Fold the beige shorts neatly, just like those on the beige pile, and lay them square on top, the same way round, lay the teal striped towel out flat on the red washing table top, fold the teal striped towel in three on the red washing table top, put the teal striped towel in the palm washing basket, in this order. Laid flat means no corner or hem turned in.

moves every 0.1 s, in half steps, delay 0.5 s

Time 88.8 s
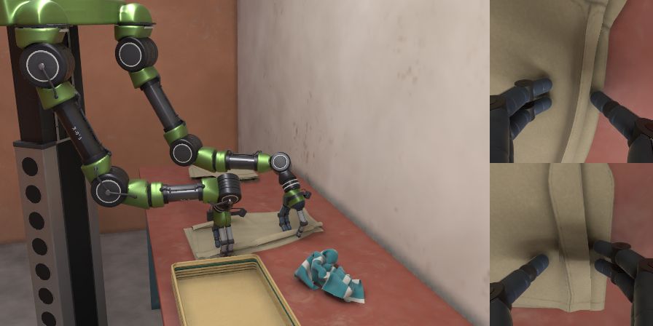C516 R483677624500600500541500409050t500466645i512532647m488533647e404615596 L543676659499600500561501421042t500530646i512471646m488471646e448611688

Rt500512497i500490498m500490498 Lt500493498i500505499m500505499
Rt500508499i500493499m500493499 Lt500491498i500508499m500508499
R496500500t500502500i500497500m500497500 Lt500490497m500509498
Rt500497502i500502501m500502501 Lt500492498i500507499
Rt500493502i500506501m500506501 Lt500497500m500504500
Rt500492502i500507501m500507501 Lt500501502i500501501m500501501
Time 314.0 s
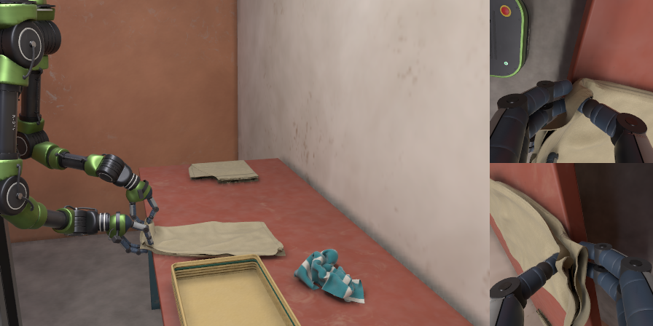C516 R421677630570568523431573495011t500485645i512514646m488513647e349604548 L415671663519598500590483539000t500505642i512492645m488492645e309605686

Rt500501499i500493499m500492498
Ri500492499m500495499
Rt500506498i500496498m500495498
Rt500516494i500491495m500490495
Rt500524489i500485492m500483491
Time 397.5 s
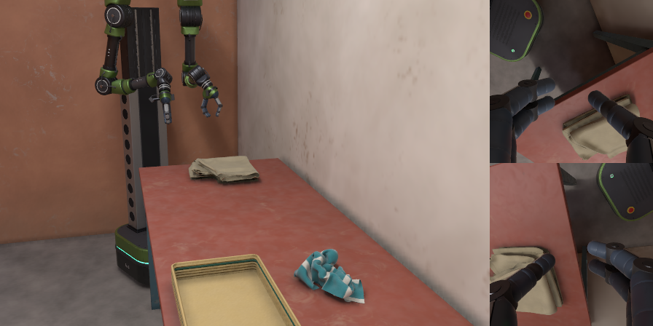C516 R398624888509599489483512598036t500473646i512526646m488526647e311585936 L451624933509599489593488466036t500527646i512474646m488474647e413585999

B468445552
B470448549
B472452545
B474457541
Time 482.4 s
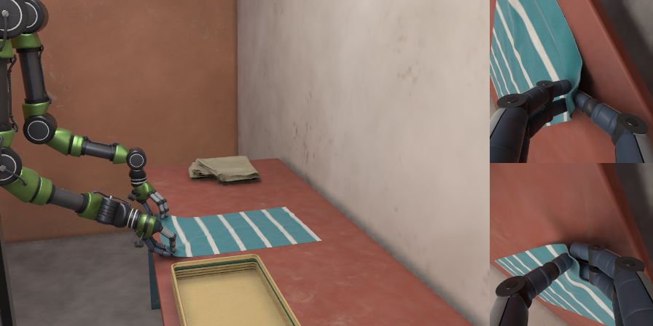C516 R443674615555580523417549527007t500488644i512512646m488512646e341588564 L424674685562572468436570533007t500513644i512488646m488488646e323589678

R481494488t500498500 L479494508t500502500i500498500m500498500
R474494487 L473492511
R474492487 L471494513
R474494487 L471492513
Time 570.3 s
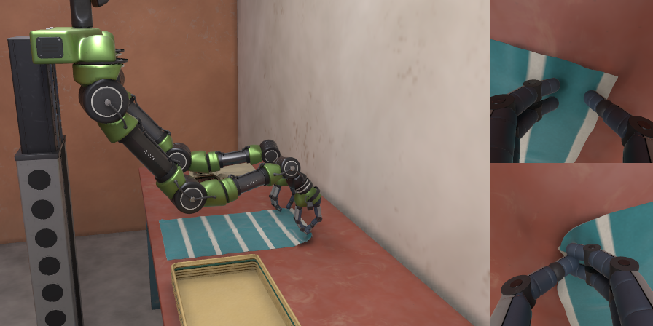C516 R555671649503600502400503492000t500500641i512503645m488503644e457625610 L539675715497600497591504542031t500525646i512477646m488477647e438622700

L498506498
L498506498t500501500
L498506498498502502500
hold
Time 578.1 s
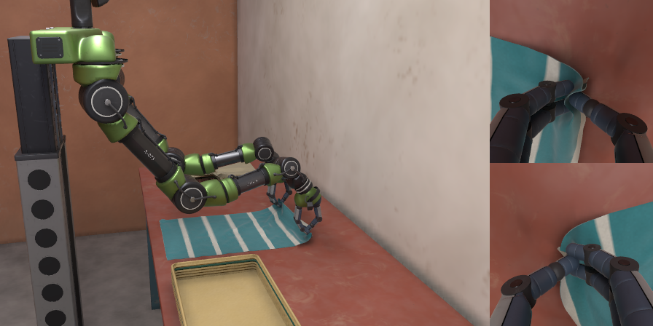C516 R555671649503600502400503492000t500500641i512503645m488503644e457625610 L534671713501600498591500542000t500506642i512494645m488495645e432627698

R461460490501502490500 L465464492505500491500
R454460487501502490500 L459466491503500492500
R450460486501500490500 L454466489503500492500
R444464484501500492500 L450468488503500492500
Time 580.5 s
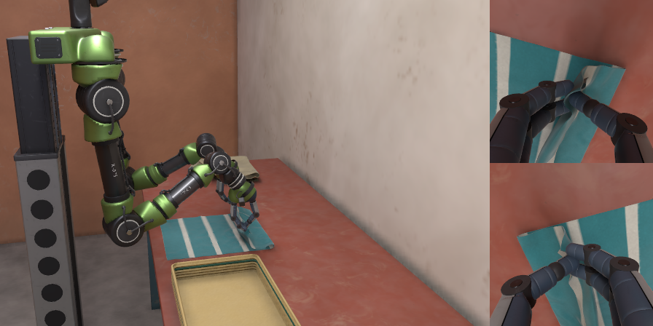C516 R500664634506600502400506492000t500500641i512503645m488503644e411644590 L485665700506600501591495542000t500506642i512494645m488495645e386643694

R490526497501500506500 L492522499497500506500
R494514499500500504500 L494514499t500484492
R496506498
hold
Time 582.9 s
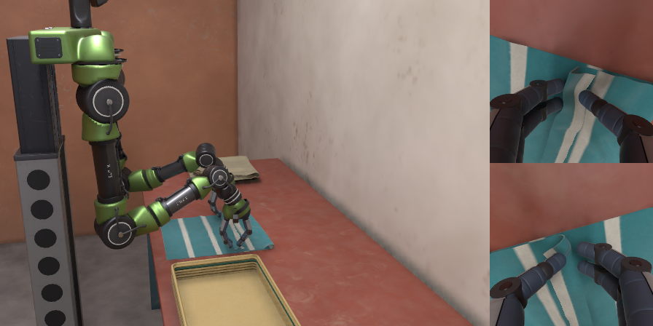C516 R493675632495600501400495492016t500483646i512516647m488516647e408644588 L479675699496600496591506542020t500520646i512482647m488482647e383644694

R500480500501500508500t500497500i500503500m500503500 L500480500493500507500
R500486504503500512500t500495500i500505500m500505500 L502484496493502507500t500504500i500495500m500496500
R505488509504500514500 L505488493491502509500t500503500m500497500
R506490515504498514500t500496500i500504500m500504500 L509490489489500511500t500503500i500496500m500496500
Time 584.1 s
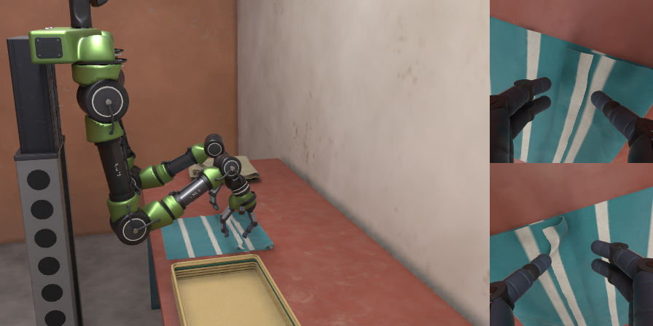C516 R495668637478598505403479490044t500469646i512530647m488530647e420642595 L482668695484597484589521539044t500531646i512469647m488470647e396642694

R509498529503500508500 L516498478494500505500
R506498517 L508498485
L503498494
L500498498
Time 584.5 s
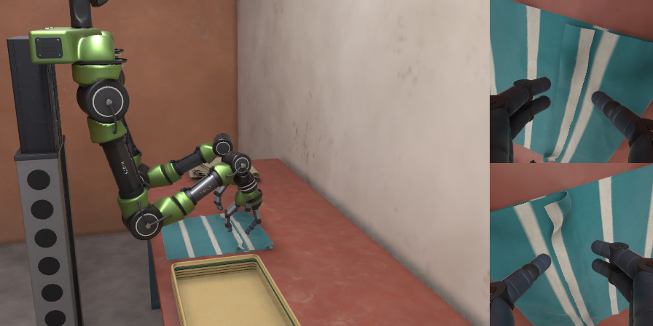C516 R497667644471595507405471489044t500469646i512530647m488530647e428640599 L487667690478595479588529537045t500531646i512469647m488469647e404640694

R498498500
hold
hold
R499500494 L496500504
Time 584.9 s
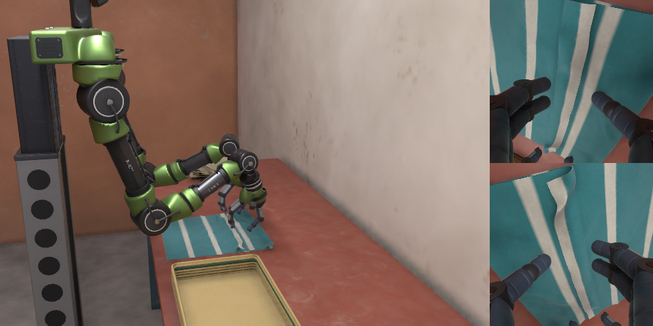C516 R499667649466594508406467489044t500469646i512530647m488530647e431639601 L489667686475594476587533536045t500531646i512469647m488469647e407639693

R498500486498500502500 L493502509502500502500
R500502478496500502500 L489504511502500504500
R499502474494500503500 L487504513503502506500
R499506472494500503500 L488508515503502506500
R497508472494500503500 L488510515505500506500
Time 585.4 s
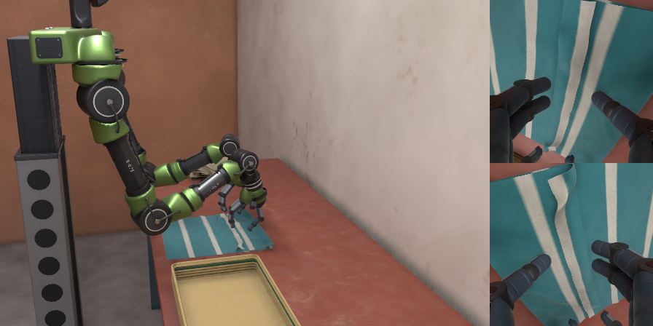C516 R499667649467594508406468488044t500469646i512530647m488530647e431639602 L489667686475594476587533536045t500531646i512469647m488469647e407639693

R495510474494500503500 L487512513505500507500
R495512474492500503500 L485512512505500507500
R496514478492500503500 L487512512505500506500
R494516481492500503500 L487514510505500506500
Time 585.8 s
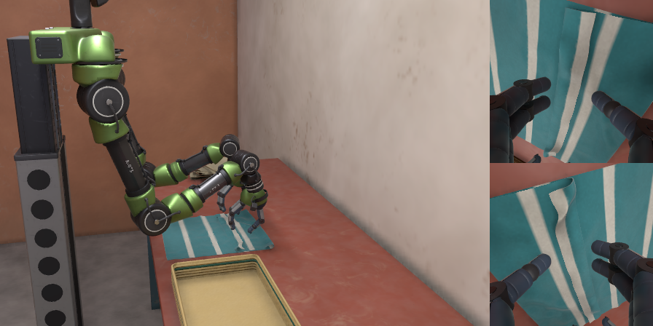C516 R499668645465593506407466489044t500469646i512530647m488530647e431639601 L488668689472593478587535536045t500531646i512469647m488469647e407639694

R492516485 L489516507
R492516487 L491516505
R493516491 L492514503
R493514495 L492510501
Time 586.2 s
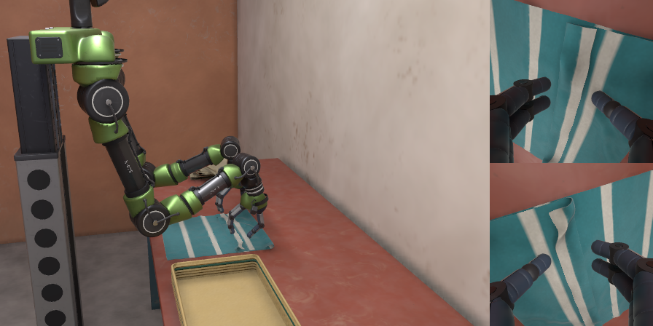C516 R499670640463593502407463491044t500469646i512530647m488530647e430640600 L485670691468593480585537537045t500531646i512469647m488469647e406639694

L494506501
R496504498
hold
hold
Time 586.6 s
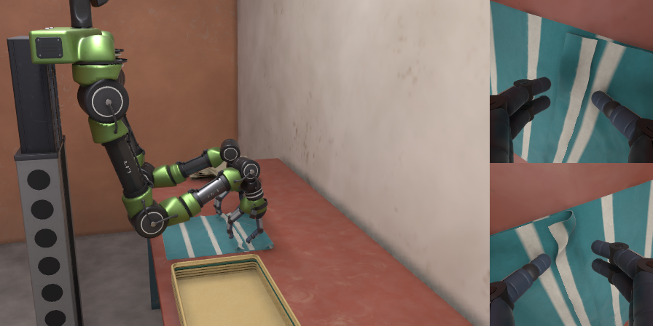C516 R498673637462593500408462492044t500469646i512530647m488530647e429640598 L484673692467592481584538538045t500531646i512469647m488469647e405640694

hold
R495500494 L498500498
R493500491
R489500491 L498502498
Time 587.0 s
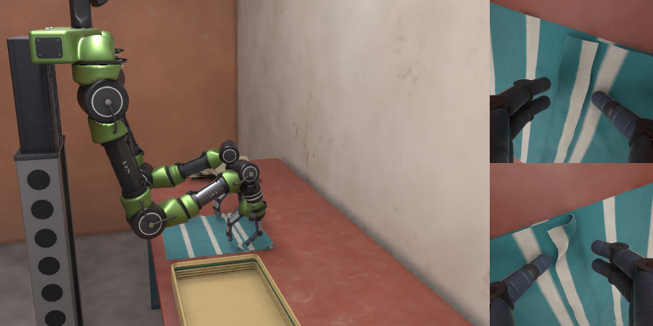C516 R497674637462593500408462492044t500469646i512530647m488530647e428640598 L483674692467592481584538538045t500531646i512469647m488469647e404640694

R487500493
R487498495500500502500 L498502500
R490496497501500506500
R494494499499500510500
R496490498498500514500
R498488498498498516500
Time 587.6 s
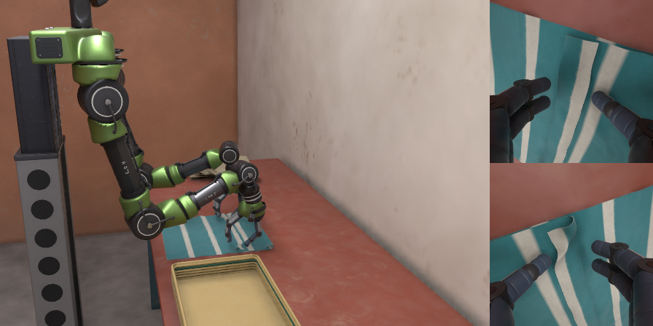C516 R496675636462593500408463492045t500468646i512530647m488530647e427641597 L483674692467592481584538538045t500531646i512469647m488469647e404640694

R498486498500498516500 Lt500501500
R498486498500500516500
R496484496498500516500
R494486497498500516500
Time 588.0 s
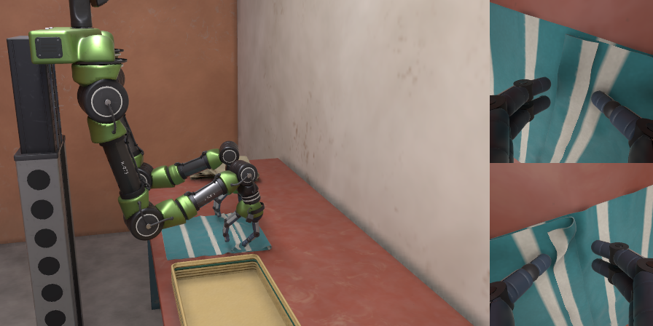C516 R494674635459591500409459492045t500468646i512530647m488530647e428641598 L483675692467592481585538538045t500531646i512469647m488469647e404640694

R494488499500498514500
R494494499499500510500
hold
R498496498500500502500 Lt500502500
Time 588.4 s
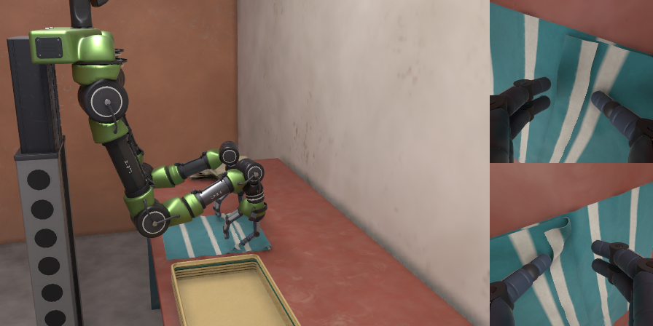C516 R494672635449586499414450492045t500468646i512530647m488530647e433639599 L483675692467592481585538538044t500531645i512469647m488469647e404640694

hold
hold
R498500500500500496500t500497500i500503500m500504500
R500502502499500490500
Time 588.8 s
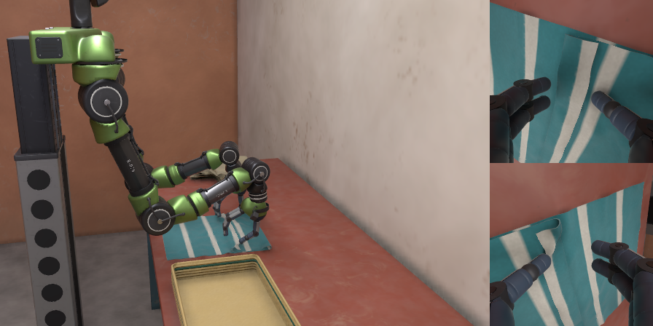C516 R493670635443582498418443491045t500468646i512530647m488530647e435638600 L483675692467592481585538538045t500531645i512469647m488469647e404640694

R500502502500500484500i500503500
R500502502500500480500
R500502502502500478500
R500504504501500476500
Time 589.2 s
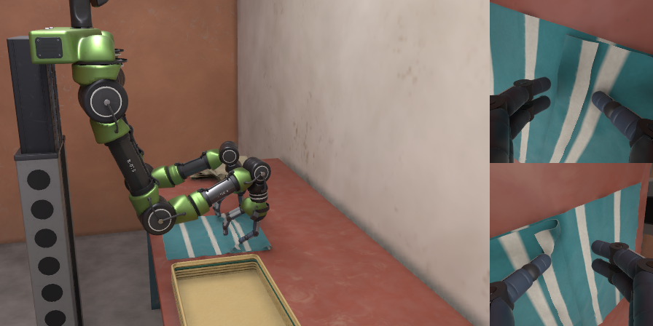C516 R493670635442582498419442491045t500468646i512530647m488530647e435638600 L483675692467592481585538538045t500532645i512469647m488469647e404640694

R500504502501502474500
R498506502501502472500
R496506500501502472500 Lt500502501
R496508500501500470500
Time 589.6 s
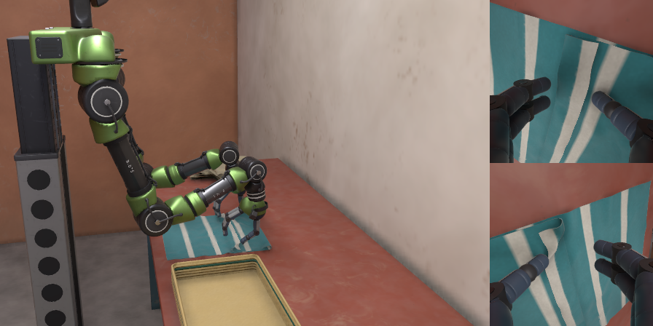C516 R494671635451587498413451492050t500466646i512533647m488534647e431640599 L483675692467592481584538538045t500532645i512469647m488469647e404640694

R494510499503500470500
R494510499503500470500
R496510498503500472500
R496512500501500474500
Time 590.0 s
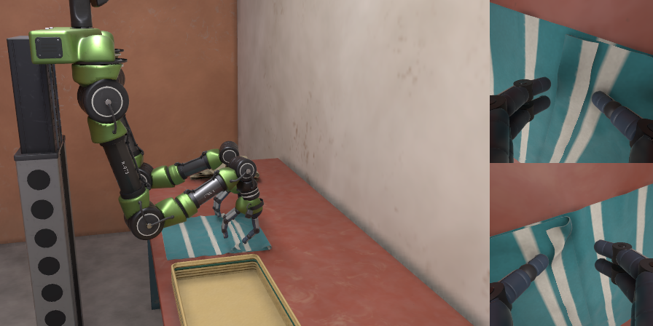C516 R494672635463593499407463492051t500466646i512533647m488534647e426641597 L483675692467592481584538538045t500532645i512469647m488469647e404640694

R496514500501500476500
R496514500502500478500
R496514498502500482500
R496512498502500486500
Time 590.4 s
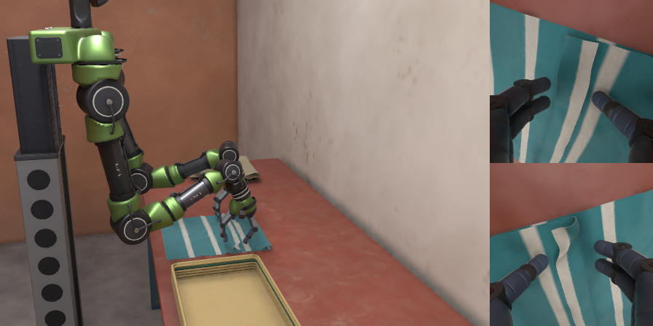C516 R494674635484599500402484492051t500466646i512533647m488534647e414643592 L483675692467592481585538538045t500532646i512469647m488469647e404640694

R498506500501500490500
R498502500t500501500i500499500m500499500
R496500500t500504499i500497499m500496499
R494502499t500504500i500497500m500496500
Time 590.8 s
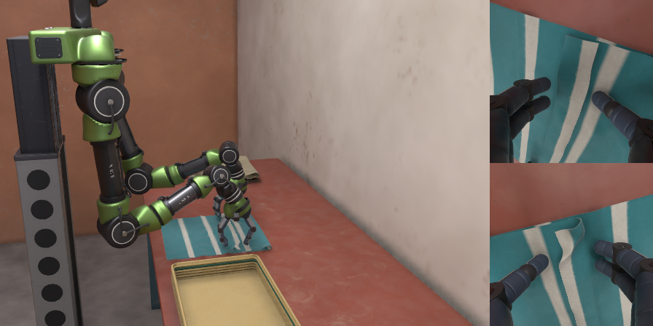C516 R494676636497600501400497492051t500466646i512533647m488534647e409644589 L483675692467592481585538538045t500532646i512469647m488469647e404640694

R494500497t500505499i500496499m500496499
R494500497t500511498i500491499m500491499 Lt500502500
R494500497502500498500t500501500i500499500m500499500
R494500497t500507499i500495500m500495500
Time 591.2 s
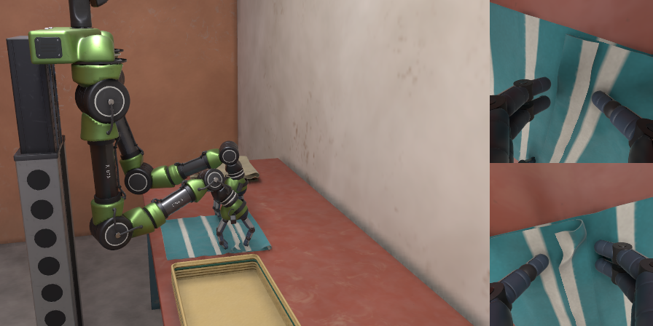C516 R494677635504600501400504492050t500466646i512533647m488534647e405644586 L483675692467593481585538538045t500532646i512469647m488469647e404640694

R494500497t500498501i500499501m500499501
R494500499t500504500i500497500m500497500
R494500499500500498500t500511497i500491498m500491498
R494500499t500520493i500486496m500485496
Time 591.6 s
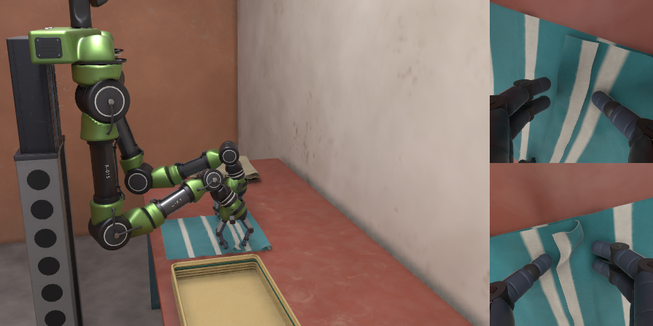C516 R493677635504600501400504492040t500472645i512529646m488529646e404644586 L483675692467593481585538538045t500531646i512469647m488469647e404640694

Rt500516494
Rt500491503i500505502m500505502
R498498498
hold
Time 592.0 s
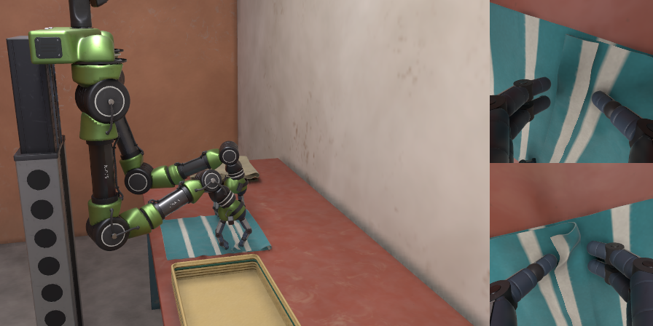C516 R492677635505600502400505492033t500475645i512525646m488525646e403644585 L483675692467592481585538538045t500532645i512469647m488469647e404640694

hold
hold
Ri500502501
Rm500502500
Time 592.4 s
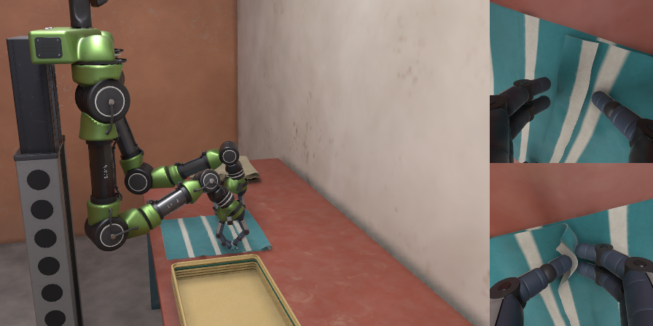C516 R492678635505600502401506492006t500490640i512514643m488513643e402644584 L483675692467592481585538538045t500532645i512469647m488469647e404640694

R500498500499500508500i500502501
R502496502498500520500
R504492504497500528500m500500501
R503492506498500532500m500499500
R503492506498500532500i500500499m500499500
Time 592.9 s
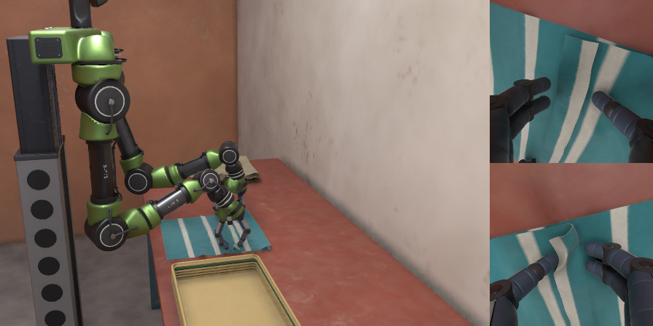C516 R492677634505600502401506492030t500476645i512522646m488523646e402644584 L483675692467592481585538538045t500532645i512469647m488469647e404640694

R501492508498500534500i500499500
R501490508498500532500
R501492508497500530500
R499494506497498527500
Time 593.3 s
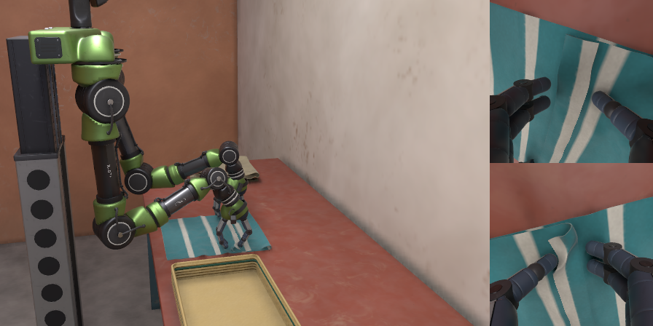C516 R492677635493600501401493492031t500476645i512524647m488524647e407644587 L483675692467592481585538538045t500532645i512469647m488469647e404640694

R497494506499498524500
R495494507498500522500
R495496507498500518500
R493496507500500514500
